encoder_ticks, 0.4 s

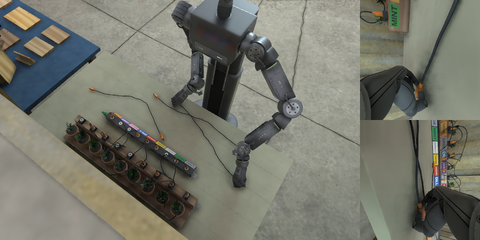R joints -31 2 -36 113 -66 -67 22, 283 -118 0, 13 -63 -77, 98 19 1, 3, tips 13 28 89, 15 50 89, 5 36 60, -8 34 53, -18 33 49. L joints 17 59 -52 87 -7 -48 42, 487 472 1, 9 64 -76, -99 13 0, 2, tips 14 -29 89, 15 -51 90, 5 -36 58, -8 -34 52, -17 -33 48. Torso joints 824. Base. Camera 977 430 1314, -40 -29 -87, -59 81 0
1696,2074,1636,3338,1293,1289,2299,3,13,28,89,15,50,89,5,36,60,-8,34,53,-18,33,49,2245,2714,1461,3036,1974,1501,2531,2,14,-29,89,15,-51,90,5,-36,58,-8,-34,52,-17,-33,48,824,0,0,2048

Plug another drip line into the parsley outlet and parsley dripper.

1695,2074,1635,3347,1297,1284,2287,0,17,39,84,17,42,86,6,36,56,-8,34,50,-17,33,46,2245,2717,1461,3046,1979,1492,2528,0,16,-39,84,17,-39,85,6,-36,55,-8,-34,49,-17,-33,45,824,0,0,2048
